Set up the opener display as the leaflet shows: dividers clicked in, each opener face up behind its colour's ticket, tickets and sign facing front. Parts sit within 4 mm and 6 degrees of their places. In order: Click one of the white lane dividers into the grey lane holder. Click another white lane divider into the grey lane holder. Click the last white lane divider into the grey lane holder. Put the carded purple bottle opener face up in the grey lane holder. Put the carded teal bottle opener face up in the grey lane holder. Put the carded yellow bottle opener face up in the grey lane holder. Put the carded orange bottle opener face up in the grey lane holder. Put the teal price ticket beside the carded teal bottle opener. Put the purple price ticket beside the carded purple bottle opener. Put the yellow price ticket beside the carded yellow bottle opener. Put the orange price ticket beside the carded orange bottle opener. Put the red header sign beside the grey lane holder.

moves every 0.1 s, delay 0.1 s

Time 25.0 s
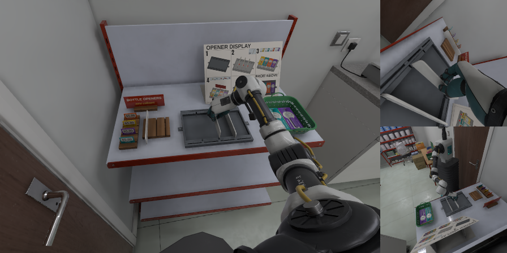C546 R529641403490594533401494486000t515541624i524555625m506555625r490543556l478542551e565601314 E471545

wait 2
R499498498
R499499498
R499501498500501500500
R500502498
R500502498
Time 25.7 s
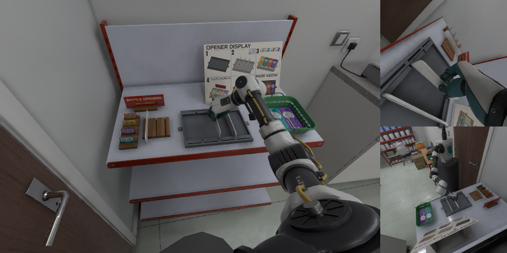C546 R528641403490594533401494487000t515541624i524555625m506555625r490543556l478542551e565601314 E471545

R500501498
R499501498
R499501498
R498502499
R498501499
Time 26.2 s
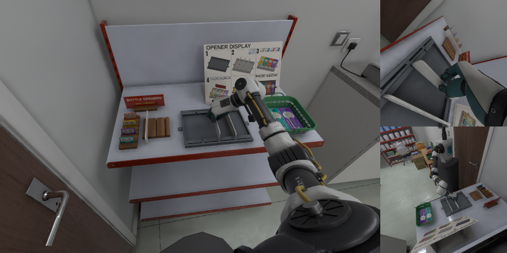C546 R528643402490594533401494487000t515541624i524555625m506555625r490543556l478542551e565602314 E471545

R498501499
R499501499
R499502498
R500503498
R500504498
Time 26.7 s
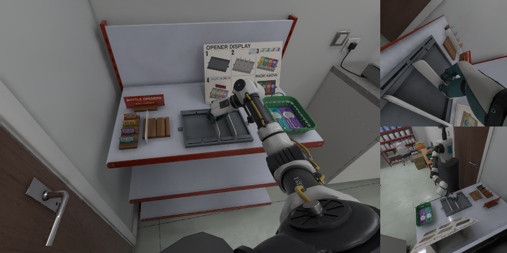C546 R528645403490594533401494487000t515541624i524554625m506555625r490543556l478542551e564602314 E471545

R500503499
R499503499
R499502498
hold
R500498498
